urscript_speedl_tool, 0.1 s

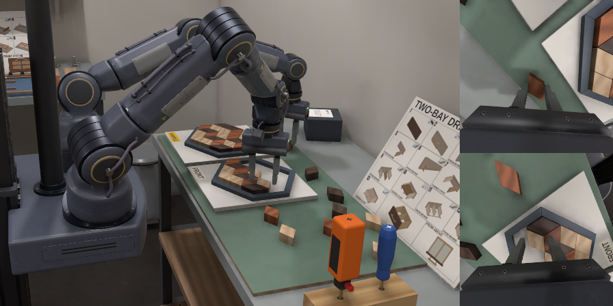R 102 648 1419, -1 100 0, -98 -1 20, 46. L 190 667 1748, -1 100 -1, -91 0 41, 33. Base. Camera 707, 1 38 92, 100 -3 0

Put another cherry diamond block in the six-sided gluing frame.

speedl(in_tool([0.057, -0.071, -0.050, 0.00, 0.00, 0.00]), a=5) # right
rq_move(148) # right
speedl(in_tool([0.055, -0.006, -0.120, 0.03, -0.02, 0.22]), a=5) # left
rq_move(191) # left
set_base([0.000, 0.000, 0.00])
